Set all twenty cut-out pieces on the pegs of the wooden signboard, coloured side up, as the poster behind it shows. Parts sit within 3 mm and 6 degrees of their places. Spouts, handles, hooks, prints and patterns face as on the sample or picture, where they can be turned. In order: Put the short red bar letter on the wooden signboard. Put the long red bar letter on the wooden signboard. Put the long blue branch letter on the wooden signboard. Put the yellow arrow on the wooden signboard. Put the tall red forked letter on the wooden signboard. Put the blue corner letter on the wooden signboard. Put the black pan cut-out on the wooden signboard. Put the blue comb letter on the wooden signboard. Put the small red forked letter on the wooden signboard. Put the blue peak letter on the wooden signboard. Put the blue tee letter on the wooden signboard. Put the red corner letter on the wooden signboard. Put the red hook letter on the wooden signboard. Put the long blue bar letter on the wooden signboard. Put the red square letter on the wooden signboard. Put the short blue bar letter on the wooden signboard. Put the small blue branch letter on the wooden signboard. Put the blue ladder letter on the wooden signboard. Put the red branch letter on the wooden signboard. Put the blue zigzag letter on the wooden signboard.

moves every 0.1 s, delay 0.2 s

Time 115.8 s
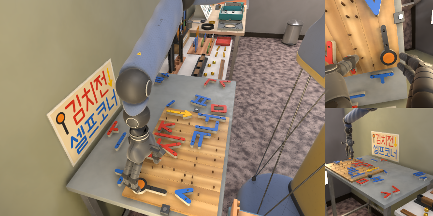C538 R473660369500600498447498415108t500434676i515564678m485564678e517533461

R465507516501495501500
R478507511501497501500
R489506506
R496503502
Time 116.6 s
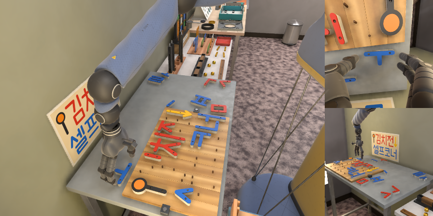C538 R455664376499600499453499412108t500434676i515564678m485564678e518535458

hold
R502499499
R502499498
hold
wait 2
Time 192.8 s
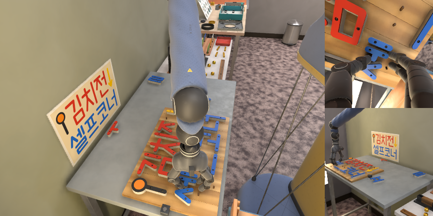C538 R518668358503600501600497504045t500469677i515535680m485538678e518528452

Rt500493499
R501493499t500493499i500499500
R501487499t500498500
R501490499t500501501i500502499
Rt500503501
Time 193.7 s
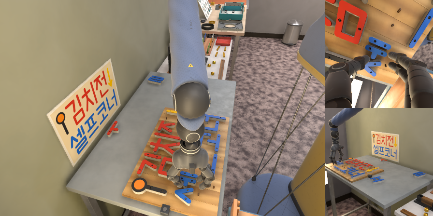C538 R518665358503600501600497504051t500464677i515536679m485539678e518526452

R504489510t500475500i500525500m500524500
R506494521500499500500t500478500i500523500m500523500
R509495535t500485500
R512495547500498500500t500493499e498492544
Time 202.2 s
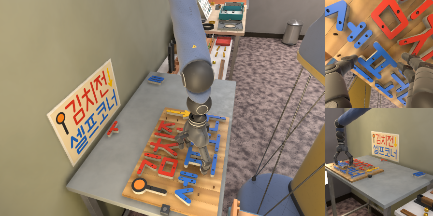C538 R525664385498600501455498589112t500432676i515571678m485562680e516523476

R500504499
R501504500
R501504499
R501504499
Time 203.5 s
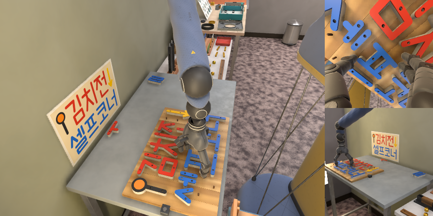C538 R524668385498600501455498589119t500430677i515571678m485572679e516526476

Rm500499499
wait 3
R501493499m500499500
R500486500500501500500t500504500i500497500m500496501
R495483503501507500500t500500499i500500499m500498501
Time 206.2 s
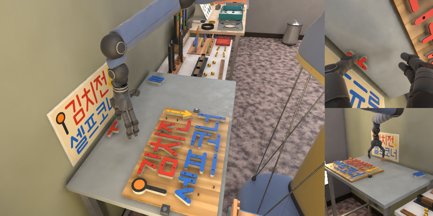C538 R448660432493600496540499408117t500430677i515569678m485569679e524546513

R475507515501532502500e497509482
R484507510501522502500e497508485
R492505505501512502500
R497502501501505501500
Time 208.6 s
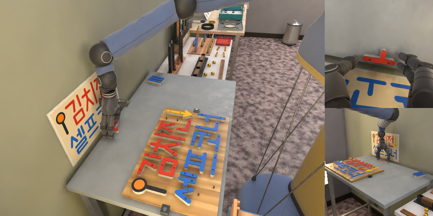C538 R435671440490599502486501401103t500436677i515561678m485563678e523554505

R502499499m500501500
Rm500502500
hold
Rt500508500m500490500
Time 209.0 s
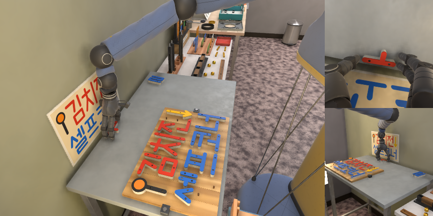C538 R435672440490599502487501401105t500436677i515562678m485563678e523554505

Rt500508500
Rm500489500
Rt500505499m500489500
Rt500506499
Rt500508500
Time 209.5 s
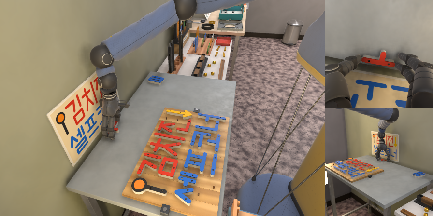C538 R435672440490599502487501401095t500441677i515562678m485555678e523555505

Rt500511500
Rt500513500
Rt500514500
hold
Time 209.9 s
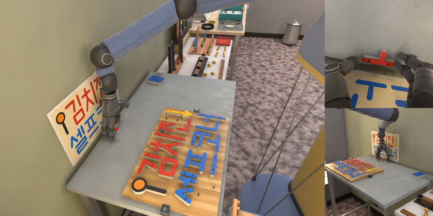C538 R435672440490599502487501401093t500444677i515562678m485557678e523554505

hold
R501489499
R502480499500501500500
R510474500500506500500
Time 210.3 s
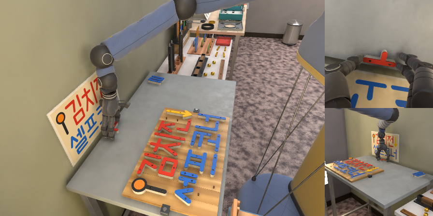C538 R435670440490599502487501401092t500446677i515562678m485559678e523554505

R521474501500512500500e502486516
R533479502500521500500e504486521
R543486502500528500500e507496523
R550493503500532499500e510507523
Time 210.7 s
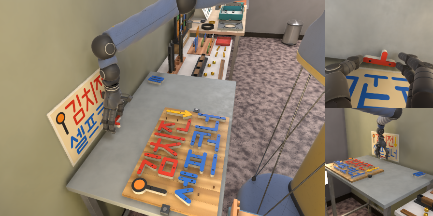C538 R445660441490599504463500407092t500446677i515562678m485559678e524548514

R553497503500534499500e511513521
R554499503500535499500e511513520
R554500502500535498500e509504518
R553500503500535498500e506494516
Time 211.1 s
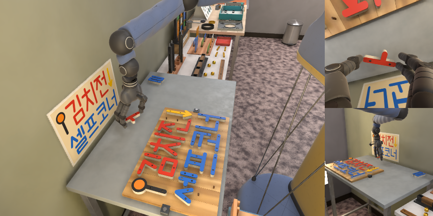C538 R465658443492599508426499432092t500446677i515562678m485559678e529551525

R553500503500535499500e505490515
R555502503500535499500e506493515
R553503503500534498500e505489514
R548506503500531498500e501480509
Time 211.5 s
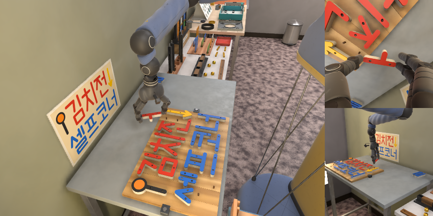C538 R488659446497599510402499479092t500446677i515562678m485559678e532548533

R537507501500524498500e502490507
R523507501500515499500e508518508
R512507501499508499500e511529509
Re507517506
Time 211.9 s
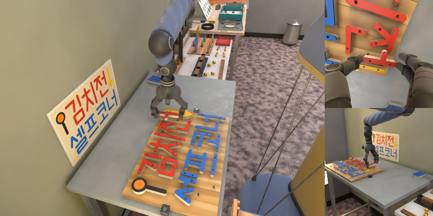C538 R504662448501600510401500515092t500446677i515562678m485559678e534546537

R501499499500500499500
hold
hold
hold
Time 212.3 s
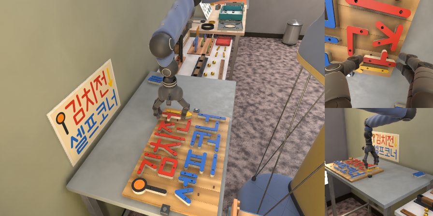C538 R505663448503600509402501517092t500446677i515562678m485559678e535550538

hold
R502499500
hold
hold
hold
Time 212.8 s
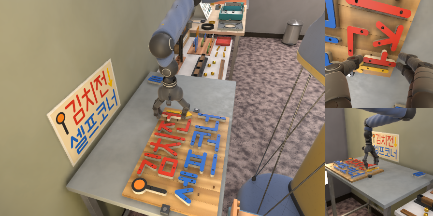C538 R505663448503600509402501517092t500446677i515562678m485559678e535550539

R501498498500500501500
R502498498499500502500e504506504
hold
R503499499499500502500
R502499498498499502500e503497506
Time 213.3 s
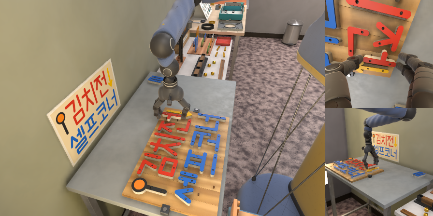C538 R506663448501600508402500517092t500446677i515562678m485559678e536551540

R502501498e501496503
R501501498500500500500e499496500
R501502499e499498499
R500503499e499496500
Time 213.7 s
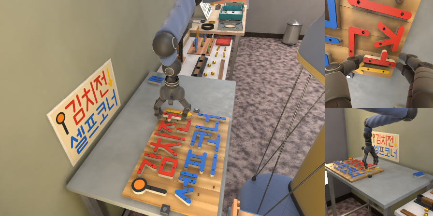C538 R506664448499600507401498516092t500446677i515562678m485559678e536550540

R501504499e499496500
R501504499e498494499
R501504499e498495499
R501503499e499496500
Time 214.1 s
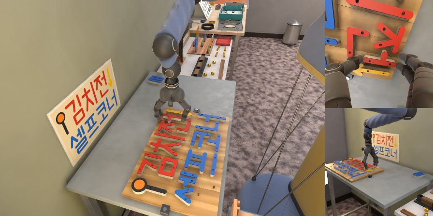C538 R506666448500600507401498517092t500446677i515562678m485559678e535547539

R501503499e500498501
R501502499e500499500
hold
hold
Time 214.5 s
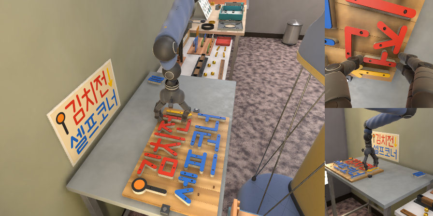C538 R506668448500600507401498517092t500446677i515562678m485559678e534546539

Rt500496500m500494500
Rt500490500m500504500
Rt500487499m500505500
Rt500491499m500506500
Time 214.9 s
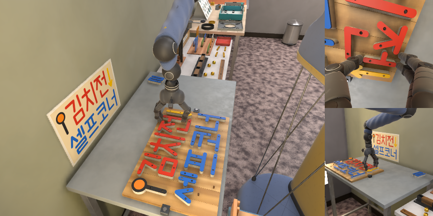C538 R506668448500600507401499517096t500442677i515562678m485560678e534546539

Rt500499500m500502500
Rt500504500m500499500
Rt500508501m500498500
Rt500504500m500498500
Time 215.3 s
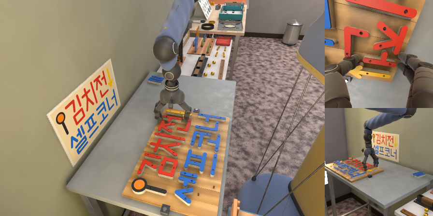C538 R506668448500600507401498517104t500437677i515562678m485564678e534546539

Rt500499500
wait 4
R500499499
hold
hold
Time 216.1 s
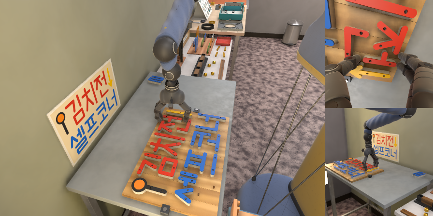C538 R506668448500600507401498517101t500439677i515562678m485563678e534546539

hold
R501492499t500498500i500499500m500499500e503504504
R501485501e505507506
R500483508500501500500t500499500e506498511
R498485517e506483516
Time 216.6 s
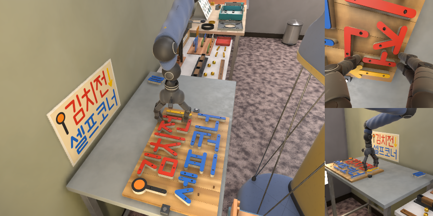C538 R506665448500600507401498517102t500437677i515562678m485562678e535547540

R495488531500503501500e508466522
R492491544499504501500e513456529
R491494553499504500500e521470535
R491497558499505500500e529488540
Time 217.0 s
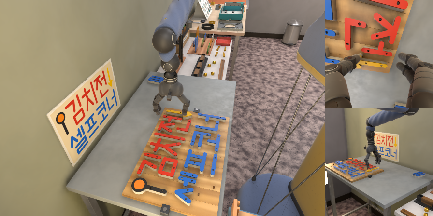C538 R503660461499600506402498521102t500437677i515562678m485562678e539533549

R492499559499505501500e532495540
R491498559499505501500e532495537
R490498558499505501500e531497533
R490498558499505501500e532502531
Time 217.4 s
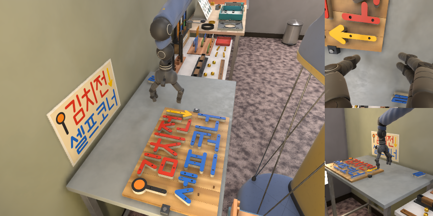C538 R498660484499600504404498527102t500437677i515562678m485562678e551529567

R491498558500505501500e532506529
R491498559500505501500e529504525
R491499559500505501500e526501521
R490498559500505502500e525500519
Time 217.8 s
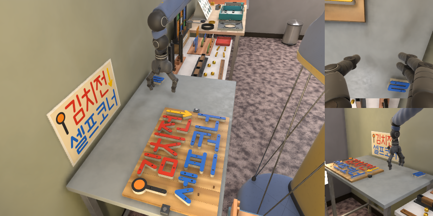C538 R492660510498600503406497534102t500437677i515562678m485562678e564530580

R491499557500505502500e522500516
R492501555500504501500e519501513
R492503548500504501500e514502509
R494506539500504501500e510503506
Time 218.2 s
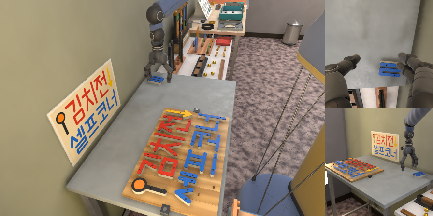C538 R487660536497600502409496541102t500437677i515562678m485562678e574529588

R496506525
R499504513500501501500
R500502504
hold
